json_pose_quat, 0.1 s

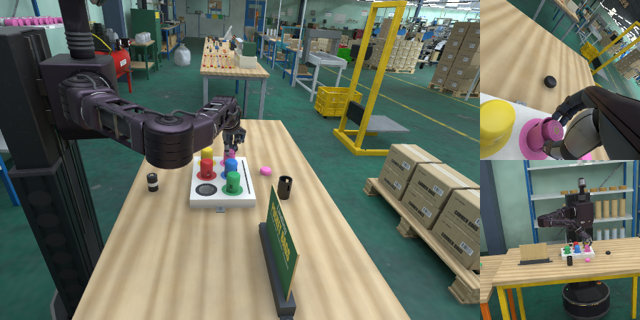R 461 -109 942, 0 0 -100, 57 82 0, 28, tips 12 17 105, 20 57 105, 5 57 105, -9 35 47, -18 35 43. Base. Camera 254 -876 1343, 27 83 -48, 96 -27 7
{"arm": {"position": [0.461, -0.109, 0.942], "rotation": [0.001, 0.300, 0.954, 0.000], "gripper": 0.028, "thumb": [0.012, 0.017, 0.105], "index": [0.020, 0.057, 0.105], "middle": [0.005, 0.057, 0.105], "ring": [-0.009, 0.035, 0.047], "little": [-0.018, 0.035, 0.043]}, "base": [0.000, 0.000, 0.000]}

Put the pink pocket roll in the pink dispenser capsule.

{"arm": {"position": [0.479, -0.115, 0.963], "rotation": [0.001, 0.299, 0.954, 0.000], "gripper": 0.055, "thumb": [0.012, 0.003, 0.105], "index": [0.020, 0.077, 0.105], "middle": [0.005, 0.074, 0.105], "ring": [-0.009, 0.033, 0.050], "little": [-0.018, 0.034, 0.046]}}
